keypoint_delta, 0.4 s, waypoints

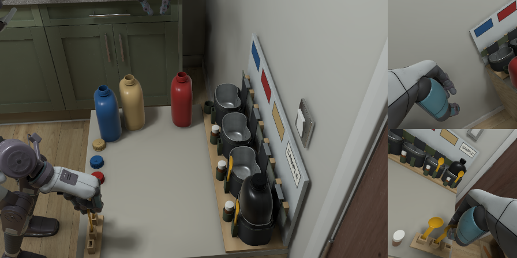R -263 953 658, 6 100 0, 100 -6 -7, 0, tips 21 46 152, 25 67 155, 9 54 88. L -129 818 1453, 15 99 2, -99 15 -7, 23, tips 21 -36 153, 29 -80 155, 5 -80 155. Base. Camera 1102, 1 70 71, 100 -1 0

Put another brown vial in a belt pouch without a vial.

R502466504501499498501499498t502512496i502488495m500500494 L498500499499502501508499502t500500500i500499500m500500500
